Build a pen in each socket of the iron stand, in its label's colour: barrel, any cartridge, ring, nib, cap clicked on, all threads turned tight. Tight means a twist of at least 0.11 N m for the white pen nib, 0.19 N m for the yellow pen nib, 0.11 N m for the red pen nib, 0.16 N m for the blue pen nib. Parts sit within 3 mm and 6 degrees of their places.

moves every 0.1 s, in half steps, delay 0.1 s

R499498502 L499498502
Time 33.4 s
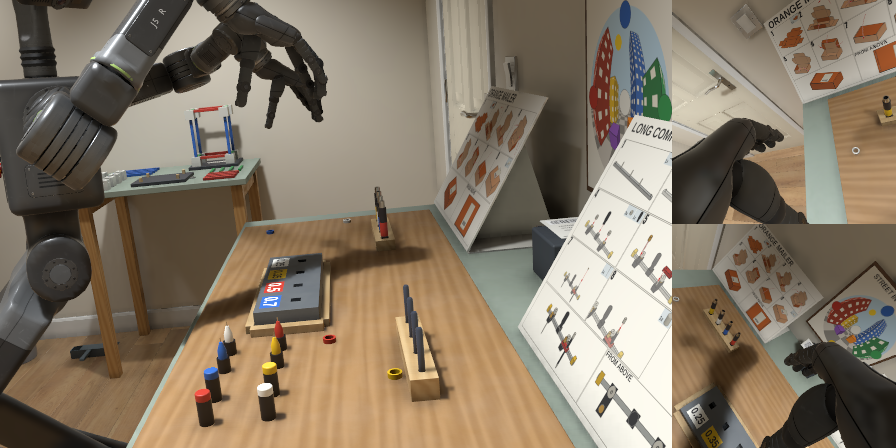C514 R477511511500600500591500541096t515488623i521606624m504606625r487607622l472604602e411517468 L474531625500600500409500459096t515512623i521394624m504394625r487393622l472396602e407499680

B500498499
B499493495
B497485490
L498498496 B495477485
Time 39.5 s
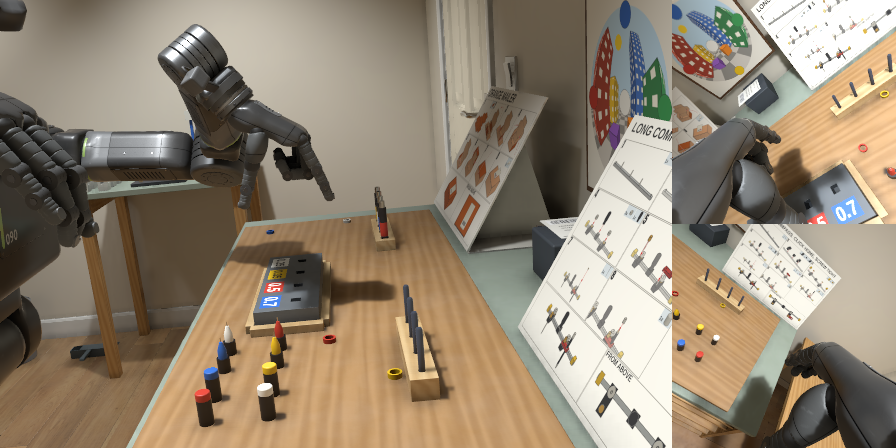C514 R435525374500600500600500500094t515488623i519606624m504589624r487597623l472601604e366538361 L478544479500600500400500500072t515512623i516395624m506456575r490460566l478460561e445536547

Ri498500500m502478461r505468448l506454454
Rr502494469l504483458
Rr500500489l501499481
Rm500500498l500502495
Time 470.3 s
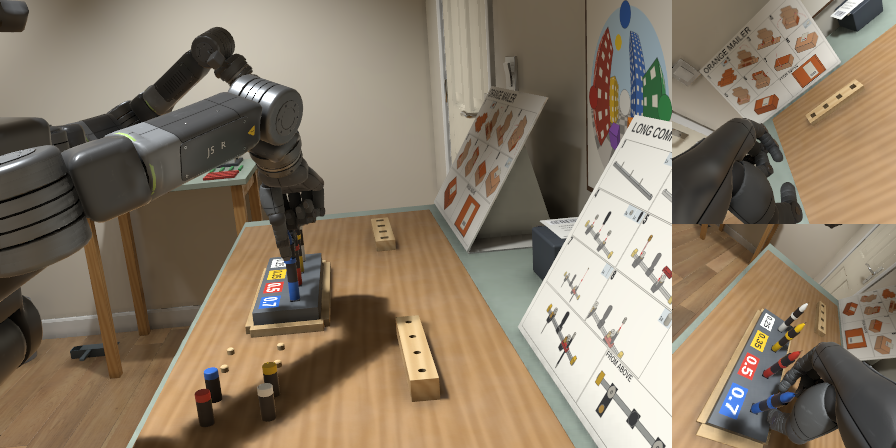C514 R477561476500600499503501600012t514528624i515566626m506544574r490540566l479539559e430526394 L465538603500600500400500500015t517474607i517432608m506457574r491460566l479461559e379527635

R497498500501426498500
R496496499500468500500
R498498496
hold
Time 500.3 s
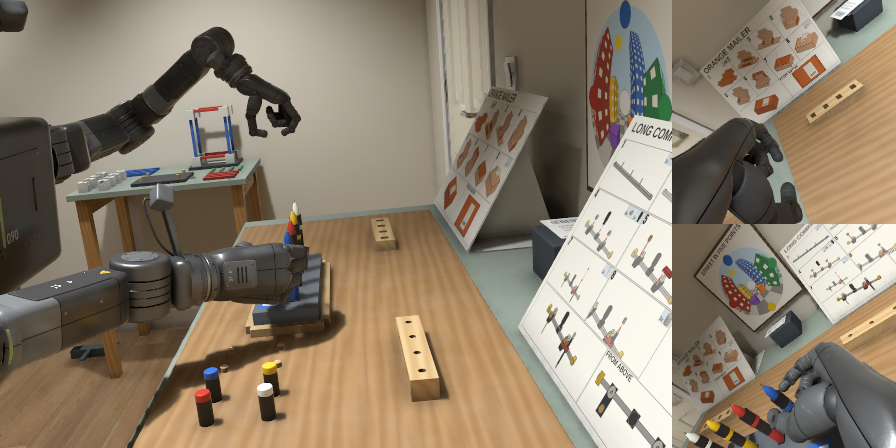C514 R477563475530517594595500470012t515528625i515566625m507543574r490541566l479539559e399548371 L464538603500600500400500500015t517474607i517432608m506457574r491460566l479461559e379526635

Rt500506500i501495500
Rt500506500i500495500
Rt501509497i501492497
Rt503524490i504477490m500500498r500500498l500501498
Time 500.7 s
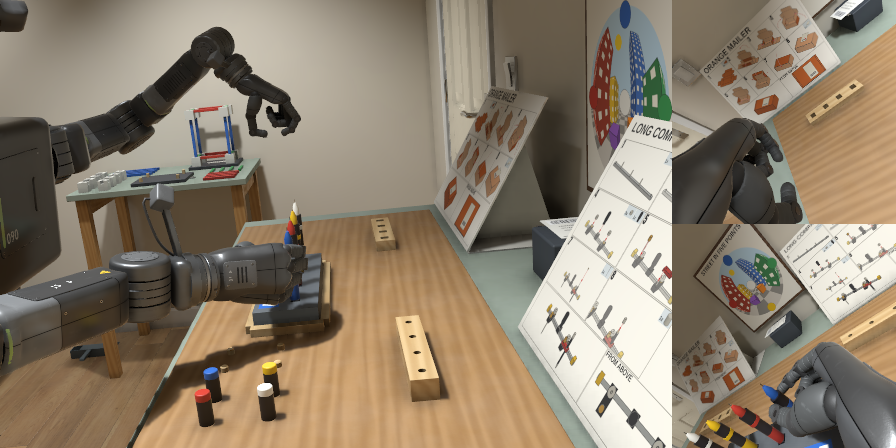C514 R477563475530517594595500470004t515533625i516562626m507543574r490541566l479539559e399548371 L464538603500600500400500500015t517474607i517432608m506457574r491460566l479461559e379526635

Rt505538479i508464479m500500497r500500497l501500497
Rt506541476i508461476m500500497l501501497
R498498499500510500500m500500497r500500497l501501498
R496498499500524500500t505539477m500500497r500500497l501501498e504536514
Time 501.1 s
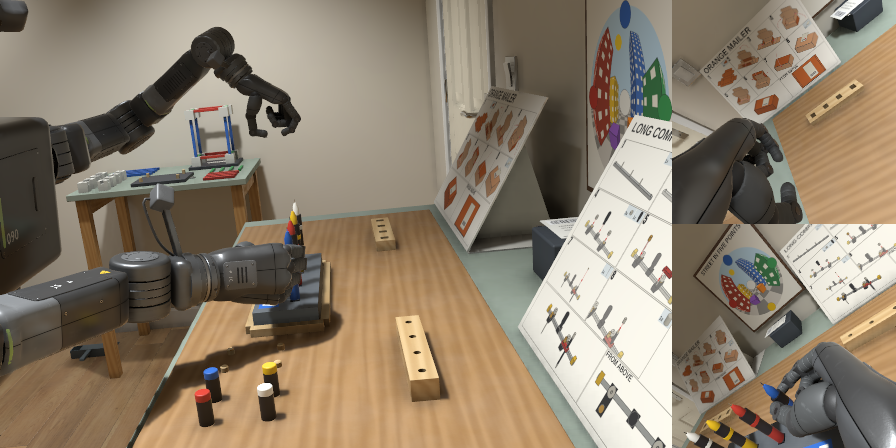C514 R476563475530517594595500470000t515537624i516560625m507544571r490541563l479539557e399548371 L464538603500600500400500500015t517474607i517432608m506457574r491460566l479461559e379526635

R494500501500536500500m500500497l500500498
R493500502500540500500t506539478i509460476m500500497r500500497l500500498e517570537
R493498502500542500500e519580546
R494500501500542500500m500500497r500501497l500501498e519592559
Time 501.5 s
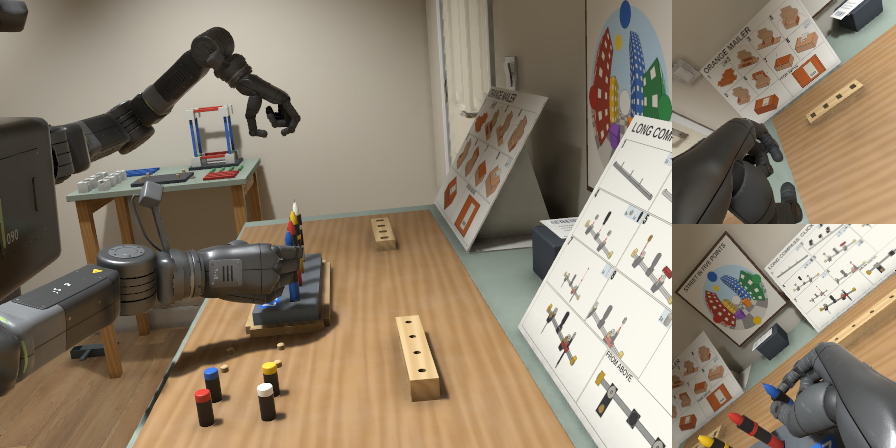C514 R476563475549518585587500450000t515537624i516560625m507544567r490541560l479540554e401557375 L464538603500600500400500500015t517474607i517432608m506457574r491460566l479461559e379527635

R496500502501542498500e519596572
R496500502501542498500i509460475m500500497l500501498e515600584
R496500502500542500500m500501498r499501499e516590592
R497500500500542500500
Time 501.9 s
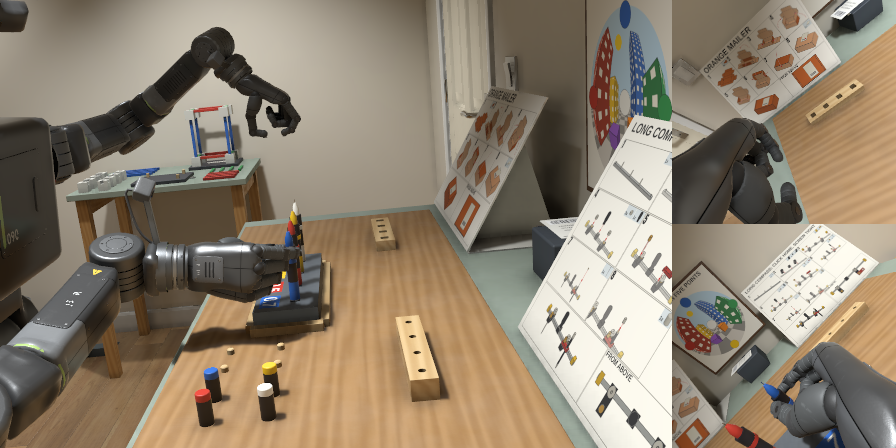C514 R476563475571517568569500428000t515537624i516560625m507544564r490541557l478541552e404576389 L464538603500600500400500500015t517474607i517432608m506457574r491460566l479461559e379527635

R497498500500542500500e523558596
R496498502500544500500t505538478r500501499e512560607
R496498502500538500500e497558603
R497498500501532498500e488548588
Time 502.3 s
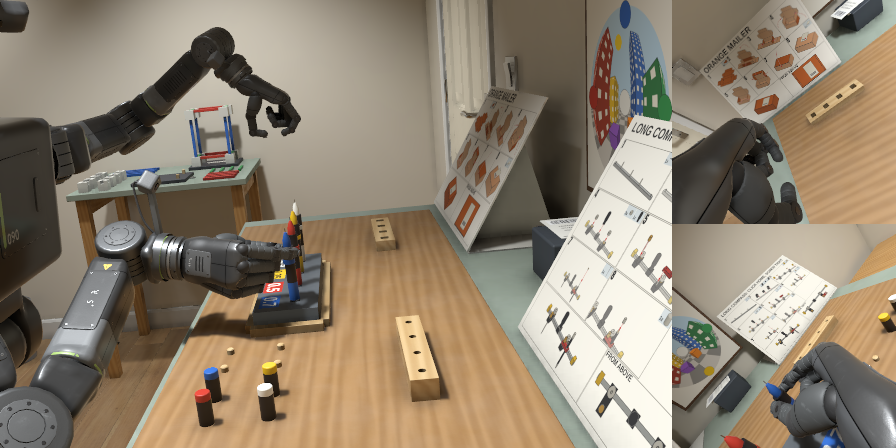C514 R476563475587518545546500411000t515537624i516559625m507545563r490542557l478541551e408590408 L464538603500600500400500500015t517474607i517432608m506457574r491460566l479461559e379527635

R497500497501522498500
Ri508464478e495514529
hold
hold
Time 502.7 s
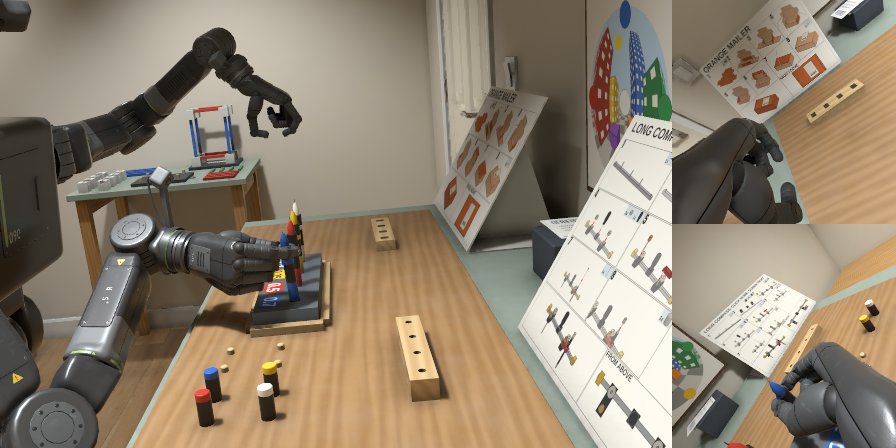C514 R477563476594518530531500405000t516540623i517555623m507545563r490543556l478541551e406596421 L465538603500600500400500500015t517474607i517432608m506457574r491460566l479461559e379526635

hold
R497498497
hold
hold
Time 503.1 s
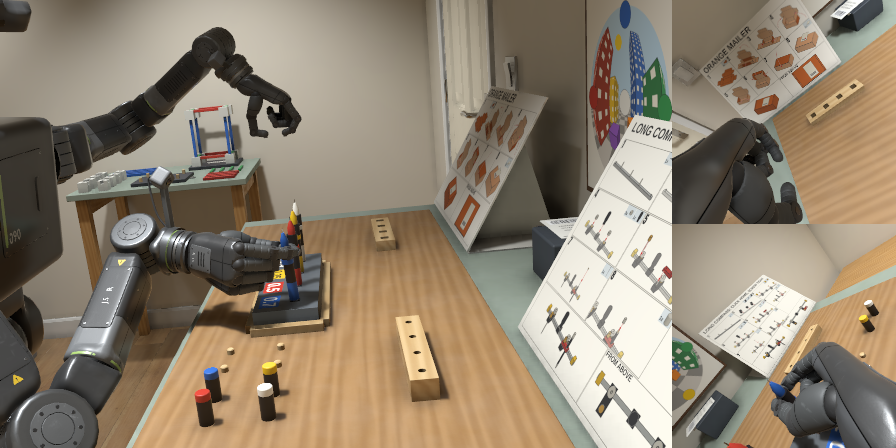C514 R478563476594517530531500405000t516541622i517554623m507545563r490543556l478541551e406596422 L465538603500600500400500500015t517474607i517432608m506457574r491460566l479461559e379527635

Rt504533481i507469480
Rt503529485i506473484
Rt501513495i502488495
Rt500499500i500500501
Ri500501500
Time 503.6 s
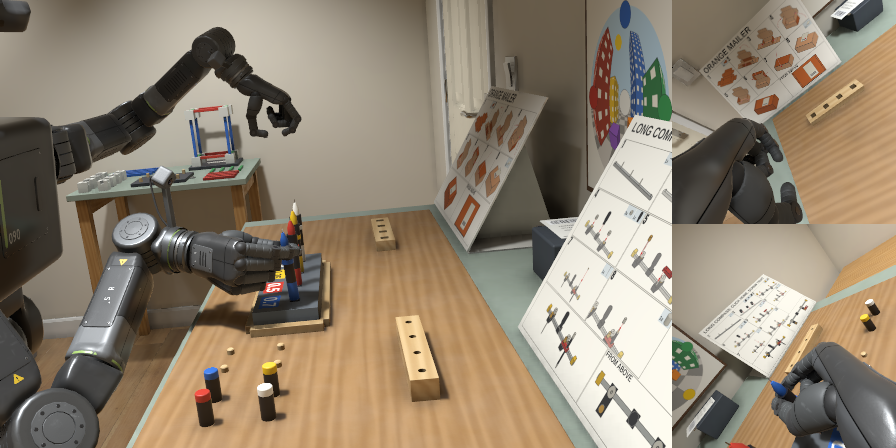C514 R478563476594517530531500405000t516540622i517554623m507545563r490543556l478541551e406596422 L465538603500600500400500500015t517474607i517432608m506457574r491460566l479461559e379527634

Rt500500499i500500499
Rt500501499i500500499
Rt500498499i500503499m500500501r500500501
Rt499494501i499507501m500501504r500498504l501498503
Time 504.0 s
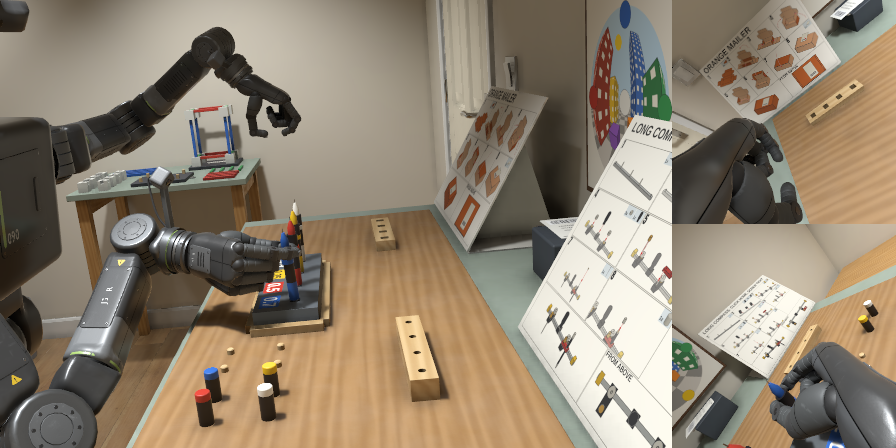C514 R477563475594517530530500405000t516536623i516557624m507545563r490543556l478541551e406596422 L465538603500600500400500500015t517474607i517432608m506457574r491460566l479461559e379527634

Rt499492501i499510501m499500505r500499504l500498505
Rt499493502i499508502m499499507r500499507
Rt499497501i499502501m500499506r500499505
R498498499500500500500m500500502r500499505l501500502
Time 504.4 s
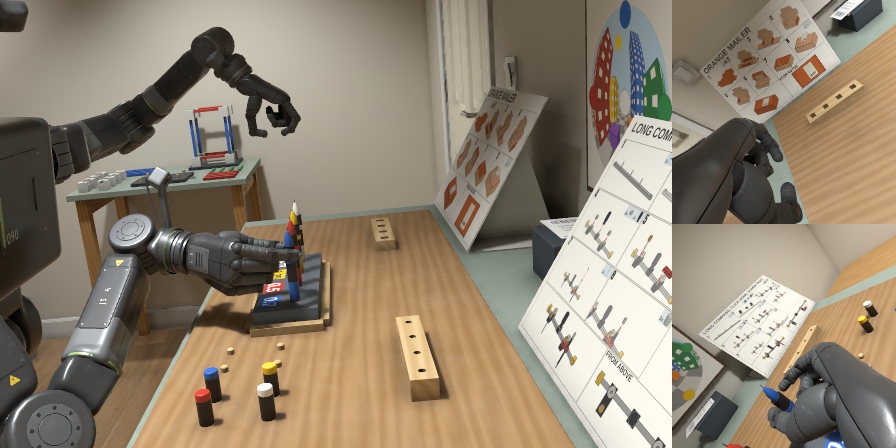C514 R477563475594517530531500405012t515528624i515567625m506544570r490541562l478539556e406596422 L464538603500600500400500500015t517474607i517432608m506457574r491460566l479461559e379527634

Rm500500502r500500502
Ri500499500m500500502l500500502
Rm500499503r500500501l500500502
Rm500500502
hold
Rl500500501
R501498498
hold
